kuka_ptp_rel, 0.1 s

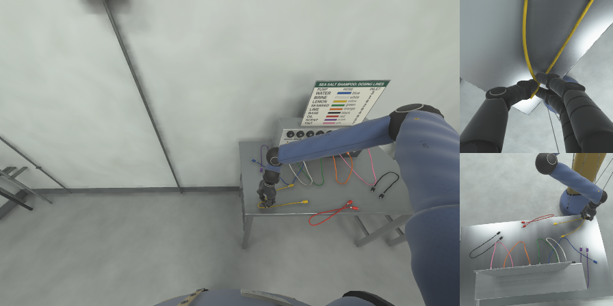R joints 88 39 -124 112 -58 -15 -53, 613 -219 903, 0 -1 -100, -84 -54 0, 0, tips 0 -7 175, 15 7 178, -15 7 176. Torso joints 929. Base. Camera 141 -8 1750, 73 -1 -68, -1 -100 0

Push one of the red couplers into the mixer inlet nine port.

PTP_REL {A1 -0.85, A2 -0.57, A3 -0.27, A4 -0.79, A5 0.72, A6 -0.46, A7 -0.24}
SET_thumb({thumb_x 0.0, thumb_y -2.3, thumb_z 1.6})
SET_index({index_x 0.0, index_y 1.7, index_z 1.6})
SET_middle({middle_x 0.0, middle_y 1.7, middle_z 0.7})
SET_torso({t1 3.2})
